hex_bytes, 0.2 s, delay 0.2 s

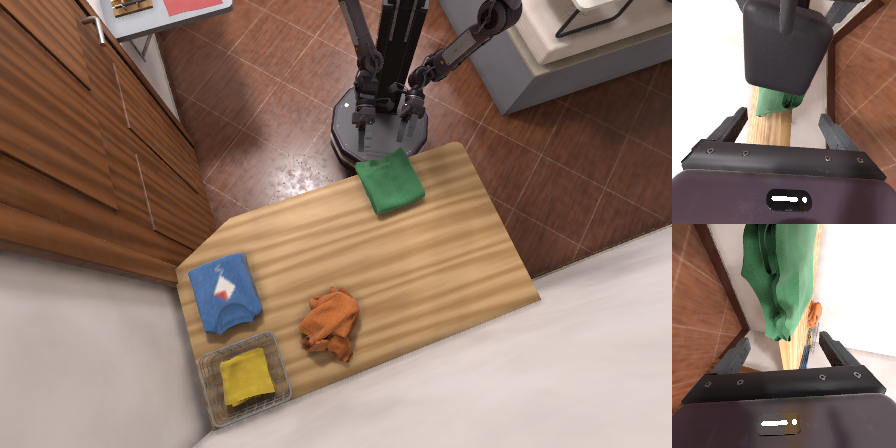R 111 1133 590, -2 32 -95, 12 -94 -32, 100. L 255 1136 632, -25 29 -93, -11 94 32, 104. Base. Camera 1159, 1 96 26, 100 -1 0

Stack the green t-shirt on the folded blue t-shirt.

7FE7F28B88008008000CA7EF80D8B18008008000AB800800800
